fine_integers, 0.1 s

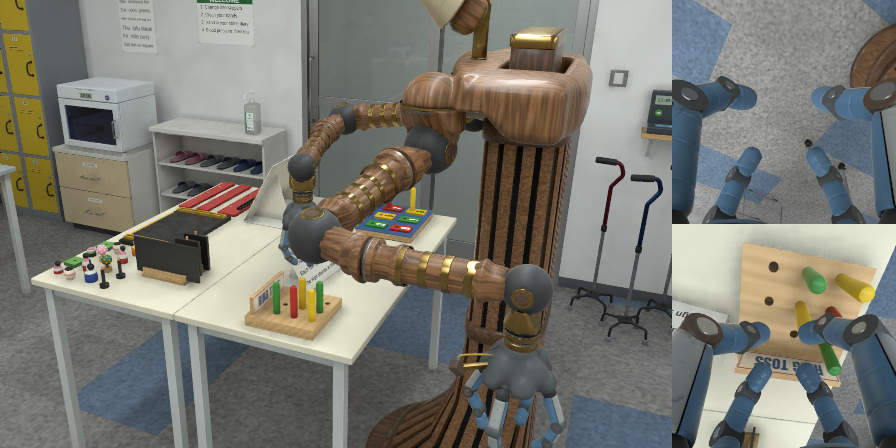R 482 132 953, -1 -1 -100, 57 82 -1, 46, tips 0 -32 179, 33 0 179, -1 33 179, -33 0 179. L -225 738 995, 0 0 -100, 97 -23 -1, 80, tips 0 49 179, 49 0 179, 0 -50 179, -50 0 179. Base. Camera -312 1719 1755, 37 -85 -37, -92 -40 1
48159,13236,95279,-9287,-29982,185,4550,0,-3250,17898,3292,10,17862,-56,3261,17870,-3258,-23,17884,-22510,73813,99496,-24558,-19520,39,7961,0,4948,17896,4911,2,17883,0,-4974,17886,-4967,1,17885,0,0,0

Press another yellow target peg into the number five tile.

47726,15728,93613,-9274,-30020,2,4622,0,-3274,17819,3299,-17,17846,-57,3361,17841,-3268,-23,17892,-22507,73797,99528,-24565,-19525,23,7951,0,4927,17959,4947,1,17892,0,-4943,17892,-4940,1,17893,3,6,2
